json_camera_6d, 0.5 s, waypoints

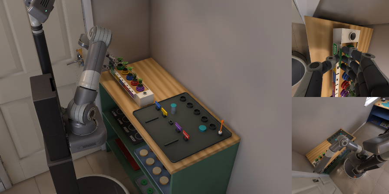R -249 -221 2176, 47 49 74, 72 -69 -1, 2, tips 0 -14 176, 30 12 178, 0 12 178, -30 10 178. Base. Camera 1309, 0 -78 -62
{"arm": {"position": [-0.249, -0.221, 2.176], "rotation": [-0.506, -0.536, 0.676, 0.724, -0.690, -0.006], "gripper": 0.002, "thumb": [0.000, -0.014, 0.176], "index": [0.030, 0.012, 0.178], "middle": [0.000, 0.012, 0.178], "ring": [-0.030, 0.010, 0.178]}, "base": [0.000, 0.000, 0.000]}

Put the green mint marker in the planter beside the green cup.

{"arm": {"position": [-0.247, -0.221, 2.180], "rotation": [-0.506, -0.535, 0.676, 0.765, -0.640, 0.067], "gripper": 0.000, "thumb": [0.000, -0.006, 0.172], "index": [0.030, 0.007, 0.176], "middle": [0.000, 0.009, 0.177], "ring": [-0.030, 0.006, 0.177]}, "base": [0.000, 0.000, 0.000]}
